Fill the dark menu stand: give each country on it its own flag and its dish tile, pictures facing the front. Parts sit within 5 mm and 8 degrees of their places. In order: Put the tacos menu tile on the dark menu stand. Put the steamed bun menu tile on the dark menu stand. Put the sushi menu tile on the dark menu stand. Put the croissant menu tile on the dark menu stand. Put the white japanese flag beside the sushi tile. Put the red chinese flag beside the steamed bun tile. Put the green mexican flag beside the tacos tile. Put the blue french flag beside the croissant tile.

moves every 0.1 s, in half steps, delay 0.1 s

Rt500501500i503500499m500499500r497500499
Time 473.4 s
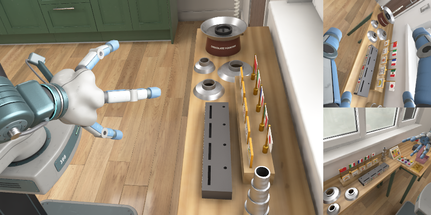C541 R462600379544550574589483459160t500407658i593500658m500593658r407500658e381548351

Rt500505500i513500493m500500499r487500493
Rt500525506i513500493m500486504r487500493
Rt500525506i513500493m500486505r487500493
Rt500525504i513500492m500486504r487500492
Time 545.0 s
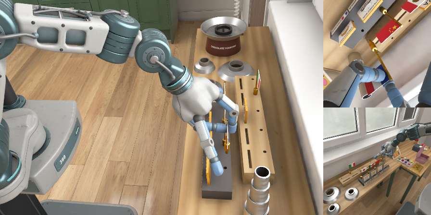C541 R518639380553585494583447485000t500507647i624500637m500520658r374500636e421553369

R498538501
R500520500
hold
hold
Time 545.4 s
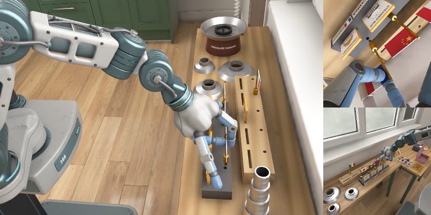C541 R518649380553585494584447485000t500507647i624500637m500520658r374500636e425555370

hold
R498504501
R497510499
R497512499
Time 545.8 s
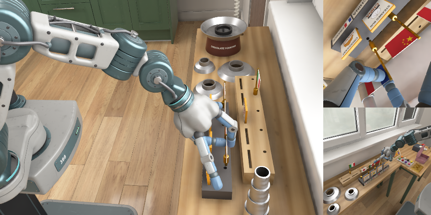C541 R518649380553585494583447485000t500507647i624500637m500520658r374500636e425555370

R500512500
R500512500
R500514500
R499514498502502499500
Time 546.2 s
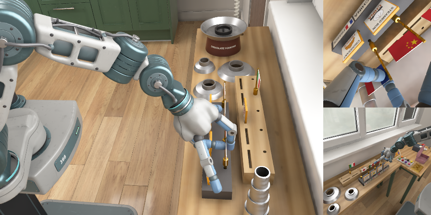C541 R518652380553585494584447485000t500507647i624500637m500520658r374500636e426556370

R499514496504502499500
R499512496
R499508496504500499500
hold
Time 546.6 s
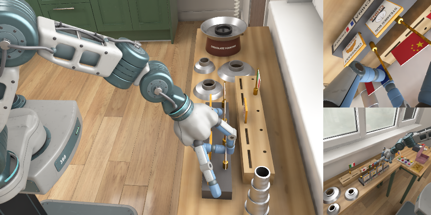C541 R518655380553585495583447483000t500507647i624500637m500520658r374500636e427557370

hold
hold
R500500500t500501499m500506499
Rt500502499
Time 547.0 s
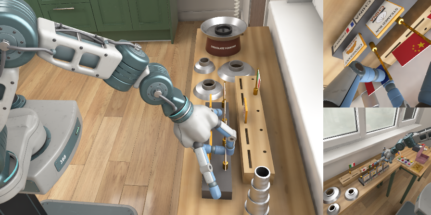C541 R518655379553585496583447483000t500507647i624500637m500520658r374500636e427557369

Rt500502499
Rm500505499
Rt500499500m500507500
Rm500508501
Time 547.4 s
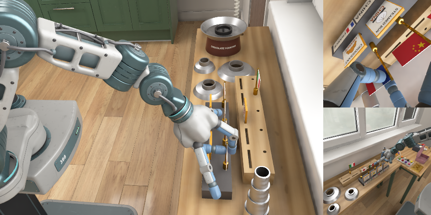C541 R518655379553585496583447482000t500509646i624500637m500527656r374500636e427557369

Rm500509501
Rm500508501
hold
Rm500503500
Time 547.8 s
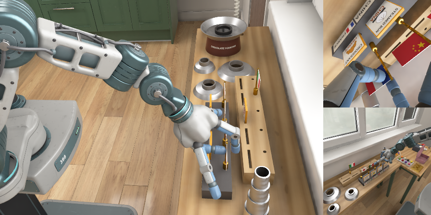C541 R518655379553585496583447482011t500507646i624500637m500537658r374500636e427557369

hold
hold
R496480499
R492458501
R492436501
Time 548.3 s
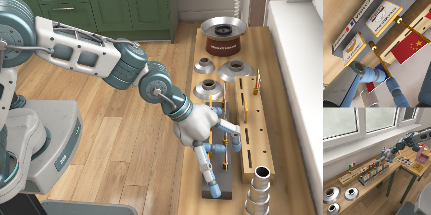C541 R517652379553584496583447482013t500507646i624500637m500539658r374500636e426556369

R499426503
R506432500
R508448499
R506472498
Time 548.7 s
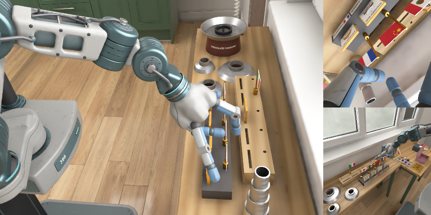C541 R517639380553584496583447483013t500507646i624500637m500539658r374500636e420552367

hold
hold
hold
hold
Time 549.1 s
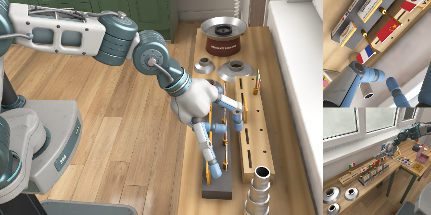C541 R518636379553585496583447482013t500507646i624500637m500539658r374500636e419551367

hold
hold
hold
hold
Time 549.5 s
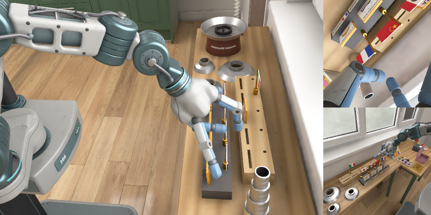C541 R518636379553585496583447482013t500507646i624500637m500539658r374500636e419551367

hold
hold
hold
hold
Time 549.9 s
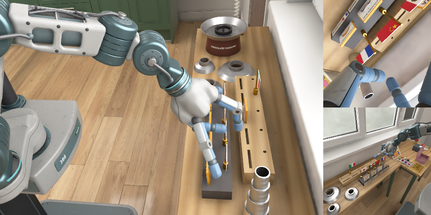C541 R518636379553585496583447482013t500507646i624500637m500539658r374500636e419551367

done
